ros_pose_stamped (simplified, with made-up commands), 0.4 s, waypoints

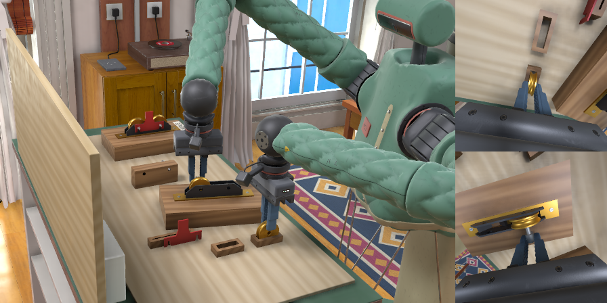R 668 156 80, 0 -2 -100, 100 2 0, 14. L 532 340 59, 0 -1 -100, 28 -96 1, 13. Camera 857 1442 740, -18 -89 -41, -98 18 5
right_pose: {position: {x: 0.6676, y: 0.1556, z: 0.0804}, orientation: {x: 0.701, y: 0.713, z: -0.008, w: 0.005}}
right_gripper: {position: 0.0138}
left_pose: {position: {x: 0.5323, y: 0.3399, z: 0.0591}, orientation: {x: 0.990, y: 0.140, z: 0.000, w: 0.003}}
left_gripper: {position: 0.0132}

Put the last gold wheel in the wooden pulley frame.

right_pose: {position: {x: 0.6666, y: 0.1721, z: 0.0804}, orientation: {x: 0.701, y: 0.713, z: -0.004, w: 0.007}}
right_gripper: {position: 0.0010}
left_pose: {position: {x: 0.5323, y: 0.3399, z: 0.0591}, orientation: {x: 0.990, y: 0.138, z: 0.000, w: 0.000}}
left_gripper: {position: 0.0005}
